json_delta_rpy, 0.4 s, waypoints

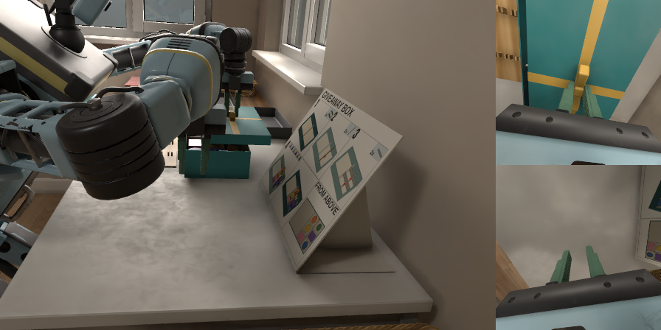R 419 -200 150, -1 1 -100, 100 0 -1, 29. L 542 268 145, 0 0 -100, 100 -1 0, 17. Base. Camera 400 -952 444, 15 92 -35, 99 -14 7

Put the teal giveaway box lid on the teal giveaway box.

{"right": {"position": {"x": 0.5, "y": 0.5, "z": -0.2}, "rotation": {"roll": -0.1, "pitch": 0.1, "yaw": 0.0}}, "left": {"position": {"x": -35.2, "y": -2.8, "z": -5.5}, "rotation": {"roll": 0.1, "pitch": -0.2, "yaw": 1.5}, "grip": 0.09}, "base": {"forward": -0.4, "left": -0.4, "turn_left": 0.0}}
